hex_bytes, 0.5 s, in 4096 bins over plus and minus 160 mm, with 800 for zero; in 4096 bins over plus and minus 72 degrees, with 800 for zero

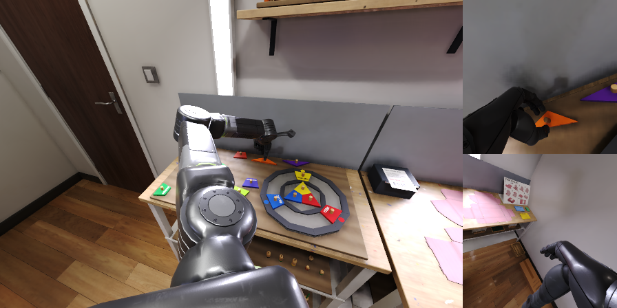R 365 30 -411, 0 100 0, 98 0 19, 96, tips 15 -12 123, 21 106 124, 4 106 125, -13 107 122, -28 104 102. L 141 524 696, 0 100 0, -5 0 -100, 27, tips 15 -26 125, 24 -68 125, 6 -68 126, -10 -40 66, -22 -39 59. Base. Head 79 36. Camera 582, -3 59 81, 100 5 0

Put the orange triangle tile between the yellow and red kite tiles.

7FC7FF80180080080000080080080080080080080080080080080080080080080080880887F800800800D657FF7AA80080183880080084E800800800800800800800800800800800800
